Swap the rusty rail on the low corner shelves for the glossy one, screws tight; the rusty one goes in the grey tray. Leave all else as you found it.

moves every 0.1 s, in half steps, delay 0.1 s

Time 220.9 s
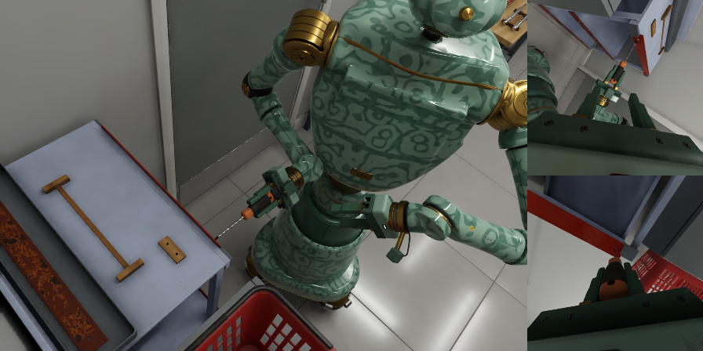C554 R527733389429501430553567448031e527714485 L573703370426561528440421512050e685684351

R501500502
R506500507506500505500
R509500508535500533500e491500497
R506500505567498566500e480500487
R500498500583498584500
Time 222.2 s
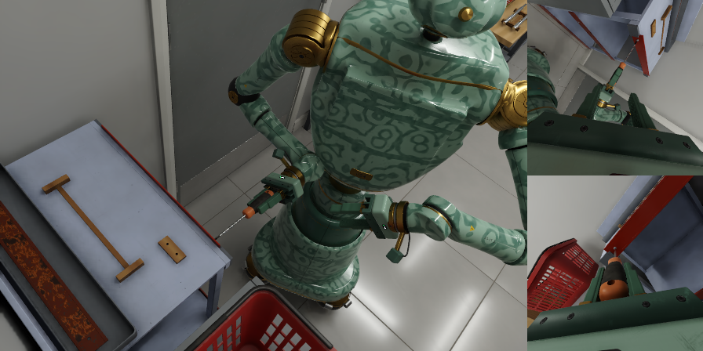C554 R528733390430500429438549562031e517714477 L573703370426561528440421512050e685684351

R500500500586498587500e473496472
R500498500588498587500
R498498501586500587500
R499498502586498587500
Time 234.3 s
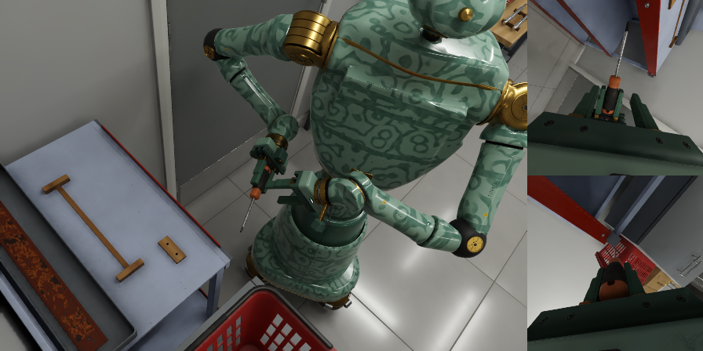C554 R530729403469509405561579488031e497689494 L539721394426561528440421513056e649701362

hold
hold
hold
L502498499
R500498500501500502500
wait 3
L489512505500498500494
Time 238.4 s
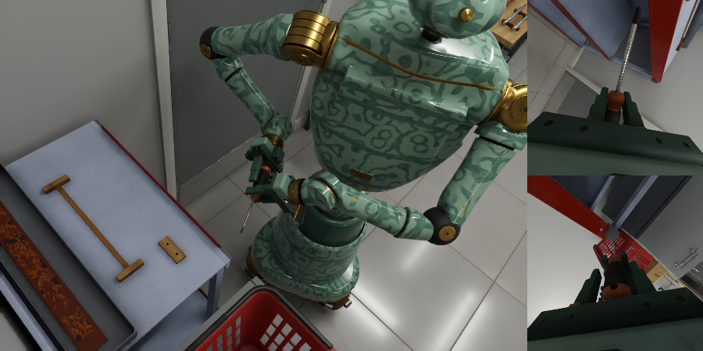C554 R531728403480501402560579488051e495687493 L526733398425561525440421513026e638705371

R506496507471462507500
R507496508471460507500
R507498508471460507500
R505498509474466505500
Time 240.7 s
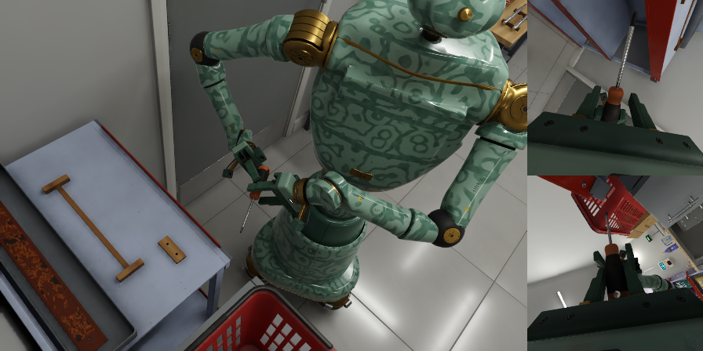C554 R532728406525468409561579489031e489686485 L529730397425561525440421513051e640705370

R499476498500502500500 L586440460
R494456495501504502500 L588444451502502499500
R480442483501510504500 L589446442
R457436461504522505500 L593448435502504499500
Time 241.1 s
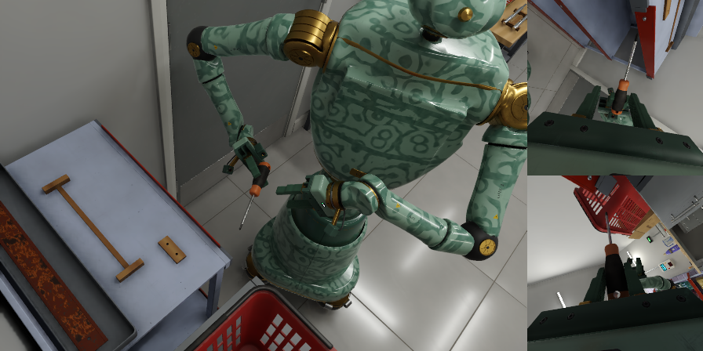C554 R531722405524469408560579488031e487683485 L547718388425561526440421512051e655701361

R435438442506534507500 L597448432
R421444430509542508500 L595448434
R409448427512546507500 L584454444502502499500
R409452431516548506500 L561468459
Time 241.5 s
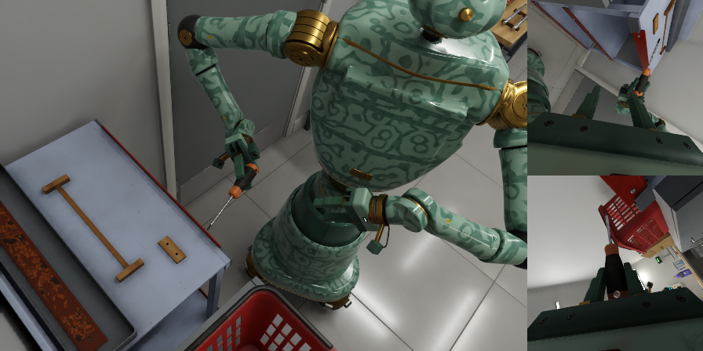C554 R517710393502475403551583479031e481674483 L567707375425561527440421513051e676690352

R406456436520550504500 L534482475502502499500
R402460443524554505500e485482477 L514492490
R398466453532556501500
R399470461537554499500
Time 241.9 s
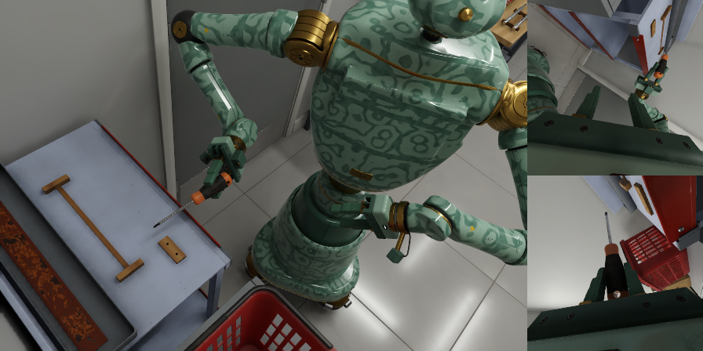C554 R497701380467489406540589476031e478668480 L573703370426561528440421512051e685684351

R405478476543552496500
R407486488548550492500
R415498502552544491500
R422504511557538487500
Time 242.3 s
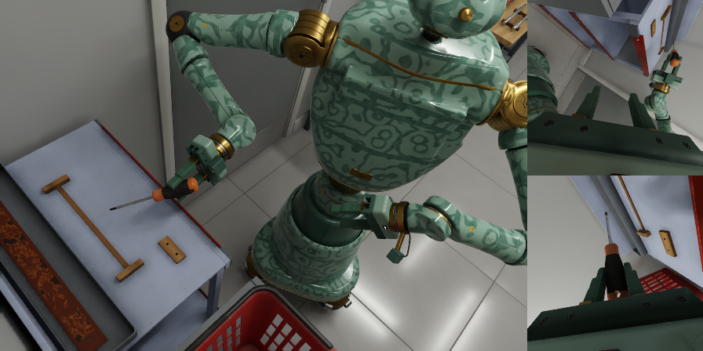C554 R478697375437518425537592491031e475666475 L573703370426561528440421512051e685684351

R427510520561534486500
R436514525560528484500
R444520529562522484500
R449522532562518484500
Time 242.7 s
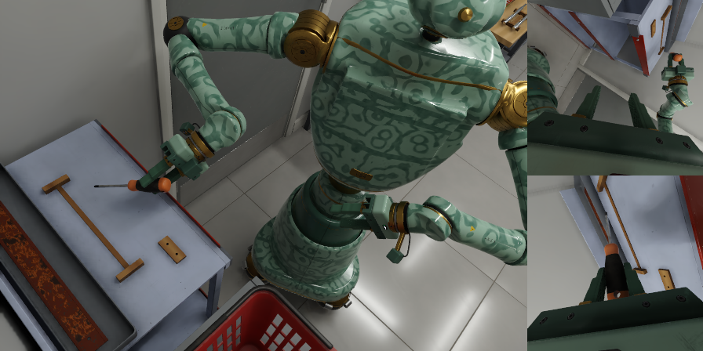C554 R463700379427552455547586521031e474667470 L573704370426561528440421512051e685684351

R455528530562514484500
R457532530568512482500
R460536526572508481500
R465536523573504480500
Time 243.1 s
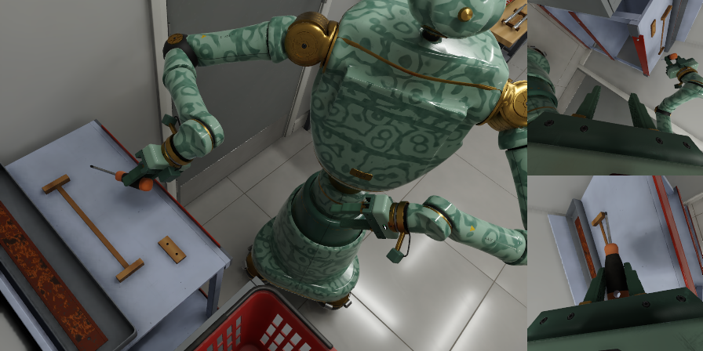C554 R454706385432573492560561551031e475673461 L573704370426561528440421512051e685684351

R469536515574502482500e502504416
R471536509575500484500e499482411
R476538505566498489500e503480418
R484542501550496492500e512498434
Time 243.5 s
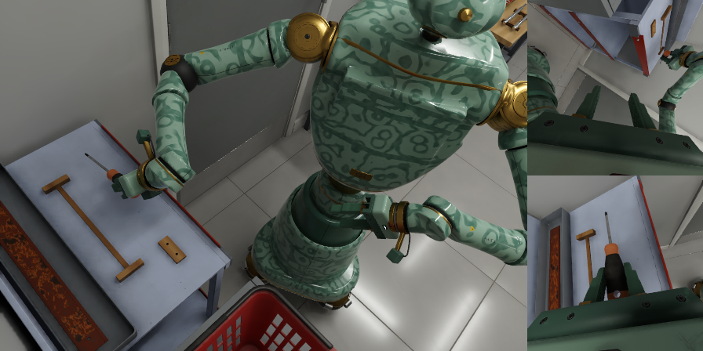C554 R447714388442574533566519572031e476675444 L573704370426561528440421512051e685684351

R490546501532498495500e516512454
R496550501516498497500e514518475
R500546500e509516489
R501536502e505510496
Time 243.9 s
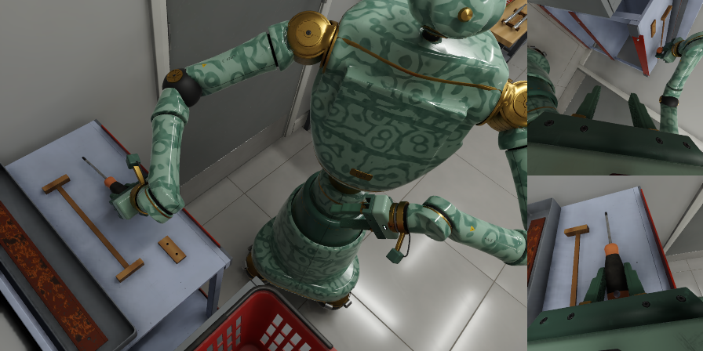C554 R445724388444568547566501575031e478676434 L573704370426561528440421512051e685684351

R502524499e503506497
R502514499
R502508499
hold
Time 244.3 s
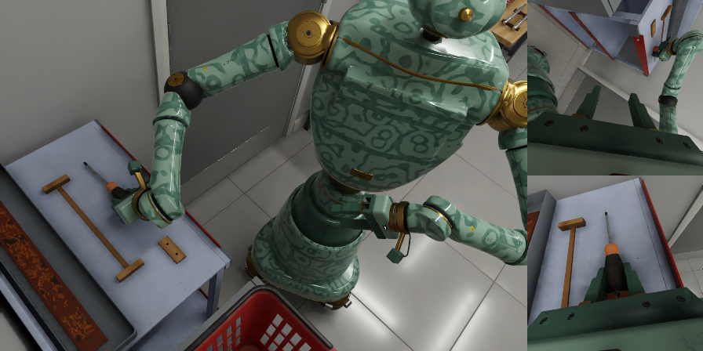C554 R445728388444568547565502576031e479677433 L573703370426561528440421512051e685684351

hold
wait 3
L498500499
hold
hold
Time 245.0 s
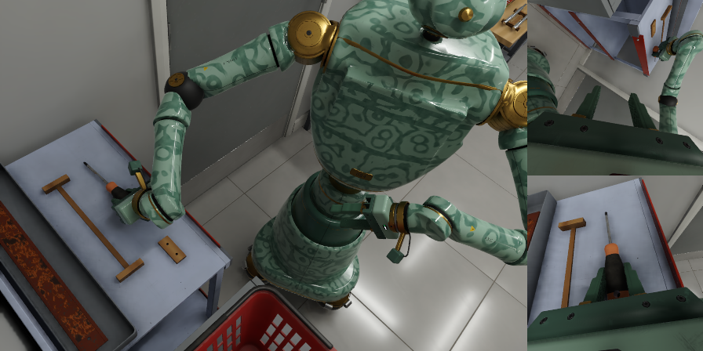C554 R445728388444568547565502576031e479677433 L573704370426561528440421512051e685684351

L498498501
hold
R501506502499500498524
hold
R501504502
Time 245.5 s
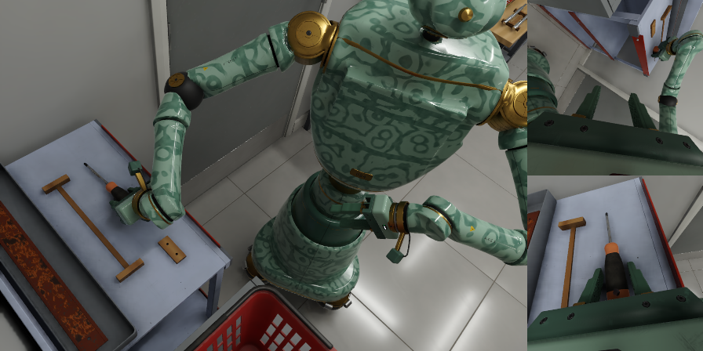C554 R445729388444568547565502576054e479678433 L573703370426561528440421512051e685684351

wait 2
R501502504
R501500504
R503498503
R504486501
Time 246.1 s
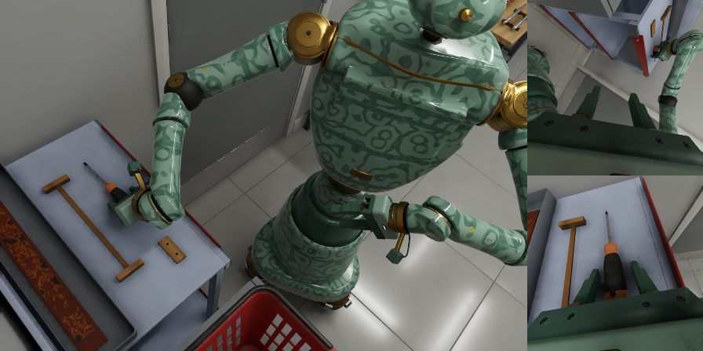C554 R445729388444568547565501576055e479677433 L573703370426561528440421512051e685684351

R508470493e492476494
R516458489e486458489
R522450491e482444489
R533442499e481432491
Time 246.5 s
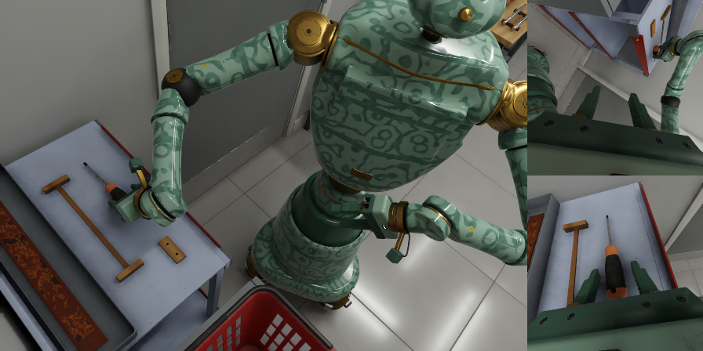C554 R447724387444568547565502576055e478673432 L573703370426561528440421512051e685684351

R543434506e481420493
R551426510e485408492
R556422513e490398488
R550432512e497406488
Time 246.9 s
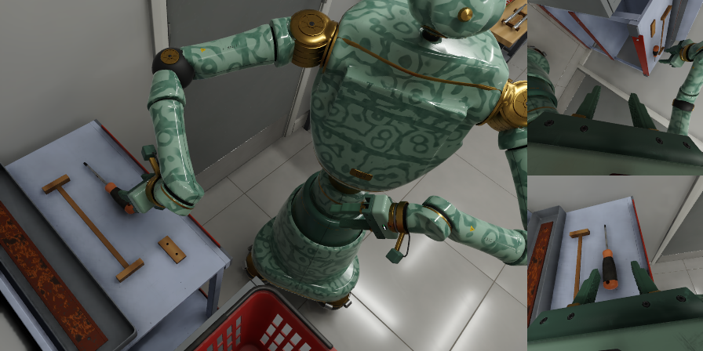C554 R456711387443568546565502576055e474657431 L573703370426561528440421512051e685684351

R537452512e502428491
R521470506502502499500e503458495
R509486503
hold
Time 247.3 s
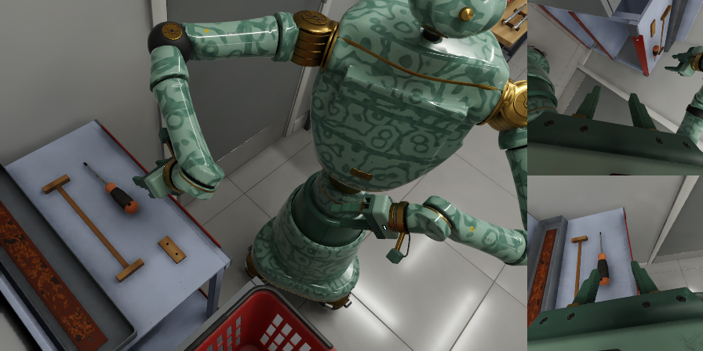C554 R464700389444568546565502576055e474642430 L573703370426561528440421512051e685684351

hold
hold
hold
R502498499
hold
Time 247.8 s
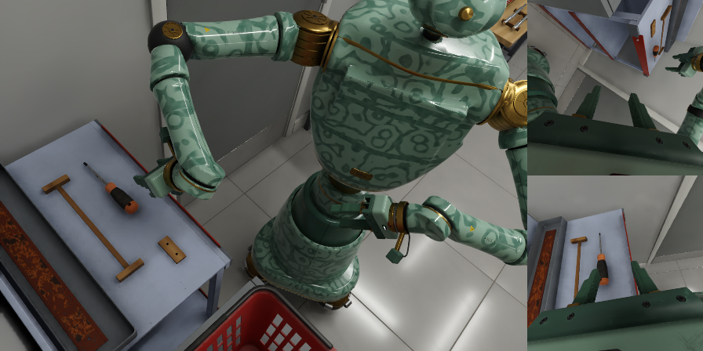C554 R464699389444568547566502576055e474641430 L573703370426561528440421512051e685684351

hold
hold
hold
hold
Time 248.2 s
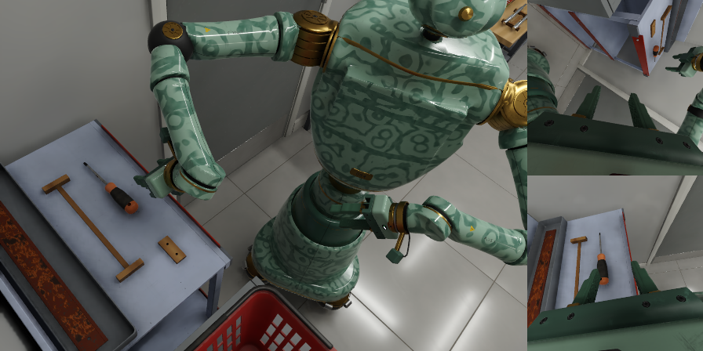C554 R464699389444568547566501576055e474641429 L573703370426561528440421512051e685684351

hold
hold
hold
hold
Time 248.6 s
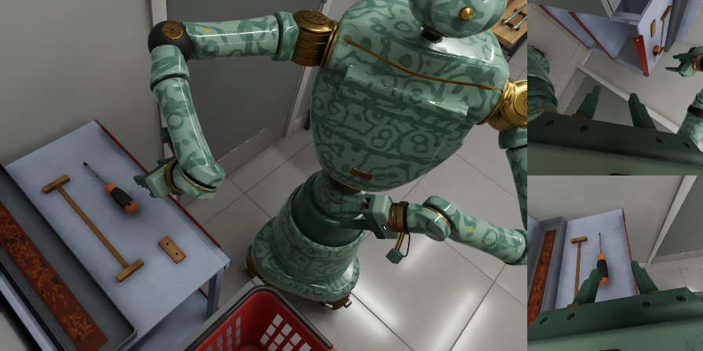C554 R464699389444568547566502576055e474641429 L573703370426561528440421512051e685684351

done
